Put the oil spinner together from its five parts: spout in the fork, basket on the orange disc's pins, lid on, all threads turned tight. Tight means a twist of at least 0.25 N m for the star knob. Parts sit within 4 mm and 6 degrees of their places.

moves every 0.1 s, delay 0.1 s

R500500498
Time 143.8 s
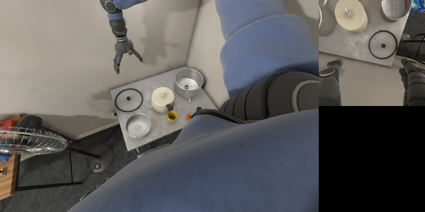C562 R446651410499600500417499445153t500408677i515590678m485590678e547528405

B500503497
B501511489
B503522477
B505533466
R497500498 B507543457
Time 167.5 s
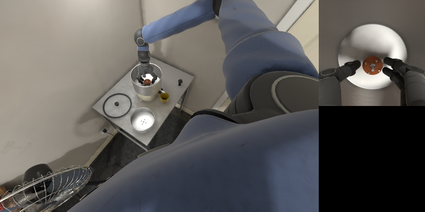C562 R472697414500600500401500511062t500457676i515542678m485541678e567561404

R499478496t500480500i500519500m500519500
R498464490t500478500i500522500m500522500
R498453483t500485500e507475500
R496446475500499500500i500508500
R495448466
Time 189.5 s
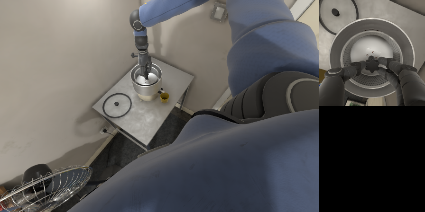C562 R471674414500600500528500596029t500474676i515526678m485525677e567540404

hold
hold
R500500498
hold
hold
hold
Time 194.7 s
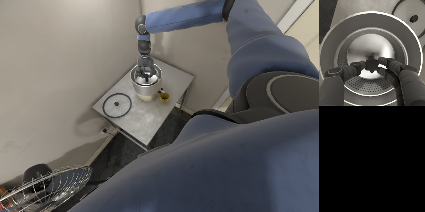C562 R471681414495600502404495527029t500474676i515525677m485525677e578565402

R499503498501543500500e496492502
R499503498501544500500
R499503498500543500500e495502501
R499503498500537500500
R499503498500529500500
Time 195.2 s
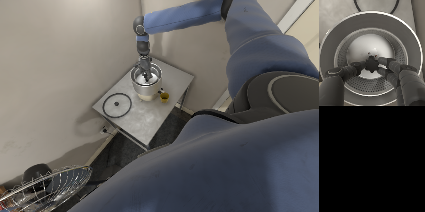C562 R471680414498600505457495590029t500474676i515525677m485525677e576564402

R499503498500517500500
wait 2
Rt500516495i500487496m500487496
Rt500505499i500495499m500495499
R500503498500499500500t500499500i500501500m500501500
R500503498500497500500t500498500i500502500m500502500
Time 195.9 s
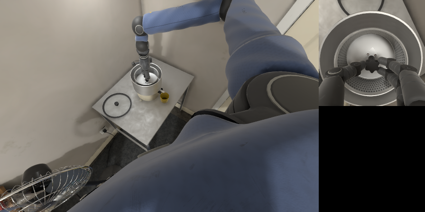C562 R471680414499600505470495595031t500473676i515526677m485526678e575565402

R500503499500487500500t500497500i500503500m500503500
R499501499499476499500t500496500i500504500m500504500
R499499499498467499500t500494500i500506500m500506500e498493501
R499498499497461498500
R500498500498459498500
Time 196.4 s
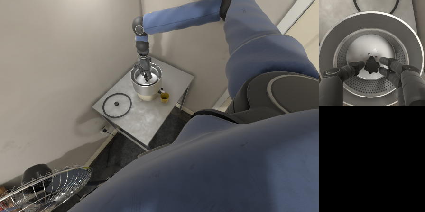C562 R471681414498600503441497581041t500468676i515531678m485531678e575564402

R499499499498458498500e494492502
R499499499499458499500t500499501
R499500498500458499500
R500500498500458500500e498492501
R499500499500458500500
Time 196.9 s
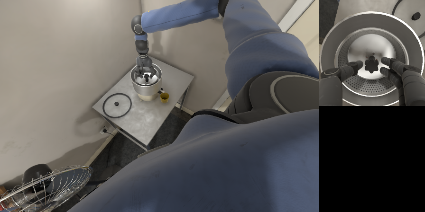C562 R471681414500600500401500515047t500464677i515534678m485534678e572560403

R500500499500458500500i500500501
R500501498500458500500e497493501
R500500498500458500500
R500499499500458500500
R500500498500458499500e496490501
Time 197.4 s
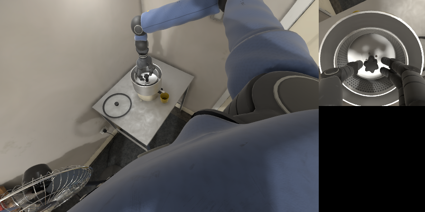C562 R471681414500600500420500440048t500464677i515534678m485534678e571556404

R500500498500458500500
R499500498500458500500
R501500498500458500500
R500500499500458500500e497491502
R499500499500458500500
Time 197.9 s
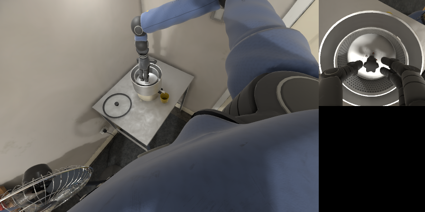C562 R471681414500600500487500401047t500464677i515534678m485534678e570552404

R499499499500459499500
R500500498500459499500e497491501
R500500499500458500500
R500500499499458500500
R501500499499458500500e497491500
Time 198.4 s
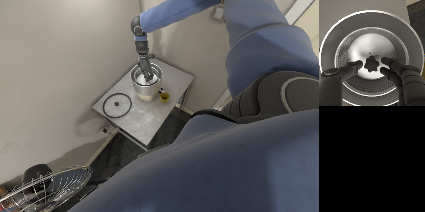C562 R471681414500600500561500421047t500464677i515534678m485534678e567547404

R500499499500458500500
R499499498500458500500e496489500
R499499499500458500500
R500500499500458500500
R500500499500458500500e503502500
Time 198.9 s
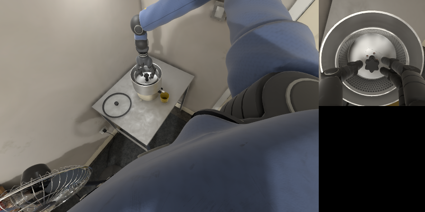C562 R471679414500600500600500496047t500464677i515534678m485534678e565539405

R500500499500459500500
R500501499500459500500
R499500499500458500500
R499500499500459500500
R500500499500463500500
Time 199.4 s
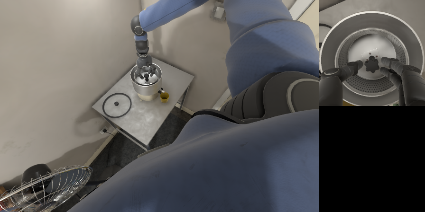C562 R471680414500600500578500562047t500464677i515534678m485534678e564539404

R500500499500469500500
R500500498500482500500
hold
hold
hold
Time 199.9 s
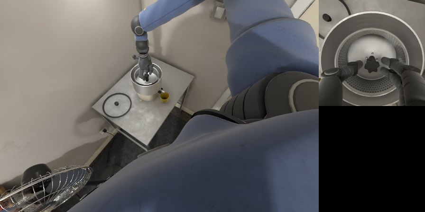C562 R471680414500600500543500590047t500464677i515534678m485534678e563536404

Rt500509500i500491500m500492501
Rt500512500i500488500m500489501
R500500499500501500500t500504499i500498499m500497500
R500500499500504500500t500505498i500496498m500497498
R500500499500511499500t500512495i500492497m500493497
R500500499500520500500t500520492i500485495m500487495
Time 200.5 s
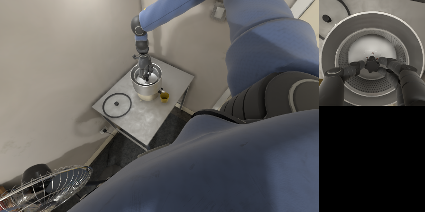C562 R471680414500600500548500588033t500471676i515526677m485527677e563537405

R500499499501531500500t500521492i500485495m500486495e504505500
R501499499501539500500t500522492i500484495m500485495
R500499499500543500500
R501499499500543500500
R501499499501543500500e506508500
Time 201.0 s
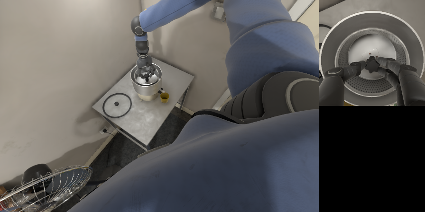C562 R471681414500600500588500548029t500473676i515524677m485525677e565541404

R501499498501543500500
R500499498500543500500
R501499498500543500500
R501499497500543500500
R500499497500543500500
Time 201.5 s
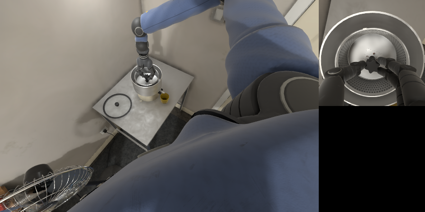C562 R471683414500600500592500462029t500473676i515523677m485525677e569550404

R500500497500543499500e501505500
R500499497501543499500
R500499497501543500500
R500500497500543500500
R500499497500543500500e501507500
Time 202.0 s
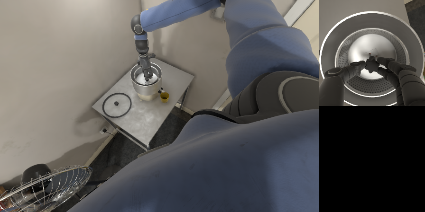C562 R472680414500600501543500410029t500473676i515523677m485525677e570551404

R499499497500543500500
R499500497500543500500
R499500497500543500500e503506499
R499499497501543500500
R499500497501543500500
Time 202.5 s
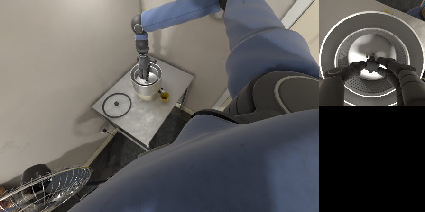C562 R471681414500600500464500407029t500473676i515523677m485525677e571556404

R499500497500543500500
R498500497500543500500e502508499
R498500498500543500500
R498500498501543500500e500497500
R498500498501543500500e498492501
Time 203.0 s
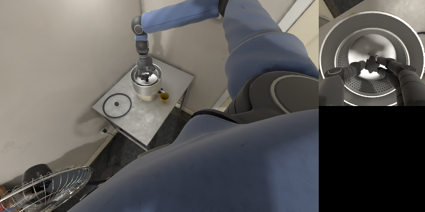C562 R471682414500600500408500462029t500473676i515523677m485524677e572561403

R498500498500542500500
R498499498500543500500e500503500
R499500499501543500500
R499500499501543500500e498495501
R499500499500543500500e498491501
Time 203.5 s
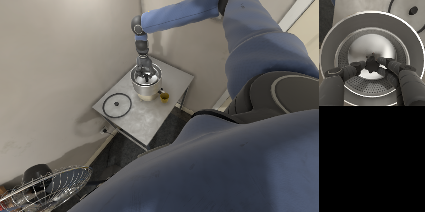C562 R471681414500600500409500541029t500473676i515523677m485524677e572560403

R499500499500543500500
R499500499501542500500
R499500499501537500500
R499500499500529500500e500503500
R499500499500516500500
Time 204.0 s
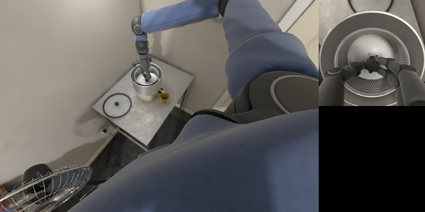C562 R471681414500600500468500595029t500473676i515523677m485525677e572561403

hold
R499500499500501500500
hold
hold
Rt500517494i500489496m500490497
